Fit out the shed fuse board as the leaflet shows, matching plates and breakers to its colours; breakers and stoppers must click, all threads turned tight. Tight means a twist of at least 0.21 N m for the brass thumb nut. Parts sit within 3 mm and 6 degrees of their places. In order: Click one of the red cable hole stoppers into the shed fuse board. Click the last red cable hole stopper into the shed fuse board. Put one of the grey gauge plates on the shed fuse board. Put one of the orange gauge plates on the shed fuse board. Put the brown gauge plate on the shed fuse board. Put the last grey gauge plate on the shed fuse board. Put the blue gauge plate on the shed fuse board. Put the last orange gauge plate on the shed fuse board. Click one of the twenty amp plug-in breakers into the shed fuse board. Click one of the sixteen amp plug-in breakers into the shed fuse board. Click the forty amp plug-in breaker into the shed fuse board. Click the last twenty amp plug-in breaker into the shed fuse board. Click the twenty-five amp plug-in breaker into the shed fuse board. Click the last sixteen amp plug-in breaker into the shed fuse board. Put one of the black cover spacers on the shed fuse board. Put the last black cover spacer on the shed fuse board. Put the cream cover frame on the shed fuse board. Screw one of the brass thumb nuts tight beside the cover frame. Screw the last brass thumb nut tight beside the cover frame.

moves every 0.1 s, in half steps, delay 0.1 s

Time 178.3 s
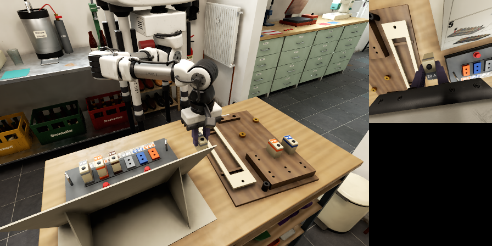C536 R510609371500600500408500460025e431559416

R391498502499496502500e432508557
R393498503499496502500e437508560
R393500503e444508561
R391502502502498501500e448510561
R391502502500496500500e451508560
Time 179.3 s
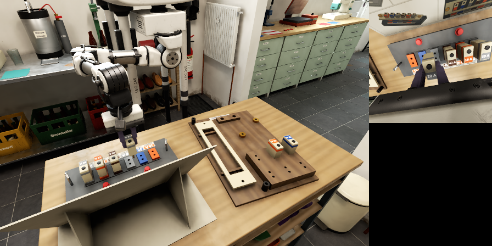C536 R453612373500600501411501454025e403565446

hold
hold
hold
R501510498
R500518500
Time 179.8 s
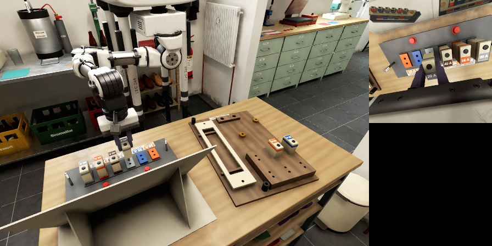C536 R450615373499600501411500454025e402566448

R502518501
R500516500500502500500
R500524500
R500532500
R500530500
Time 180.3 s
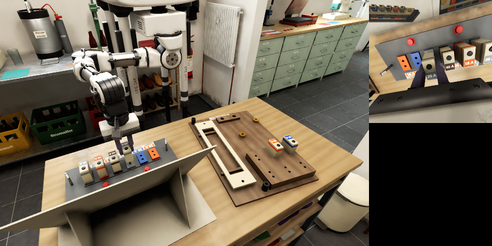C536 R451620373499600501411500454025e401569448

R500526500
R500520500
R500520500
R500528500e499506502
R500534500
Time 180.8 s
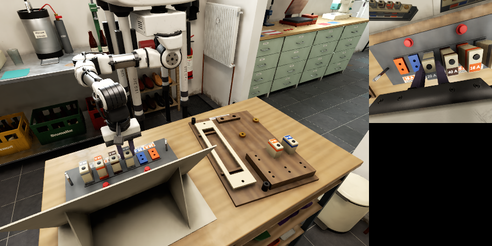C536 R450625373499600500411499454025e401572448

R500534500
R500532500
R500520500
R502506501
R502498501
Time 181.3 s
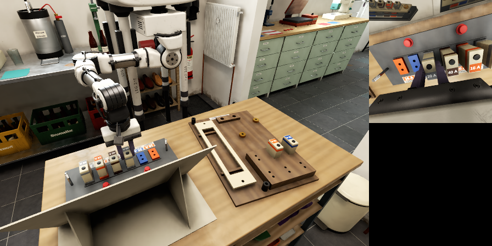C536 R450625373499600500411499454025e401571448

R502494501
hold
hold
R500496500501500498510
R500500500501500498508
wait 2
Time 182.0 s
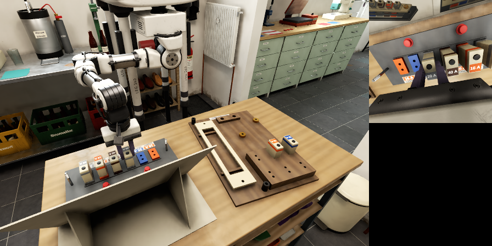C536 R450625373499600500411500454026e401572448

hold
hold
hold
hold
R500478500
R502452501
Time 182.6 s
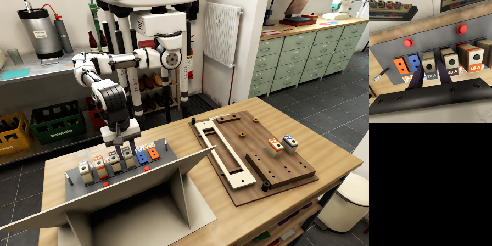C536 R450625373500600501411500454033e401572448

R512432502e508460493
R528424503e512452486
R558434505e521460473
R586452509500502500505e527468460
R603474511502504501500e535480450
